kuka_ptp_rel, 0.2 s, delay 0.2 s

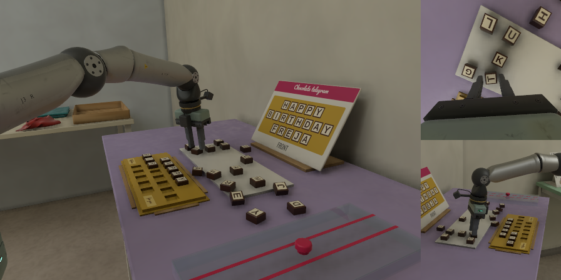R joints -44 70 -17 33 16 70 4, 628 478 39, 12 7 -99, 51 -86 0, 36. Torso joints 513. Camera 325 -421 322, 35 90 -27, 93 -38 -4

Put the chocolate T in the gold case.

PTP_REL {A1 -0.05, A2 -0.07, A3 0.02, A4 0.32, A5 0.00, A6 -0.23, A7 -0.04}
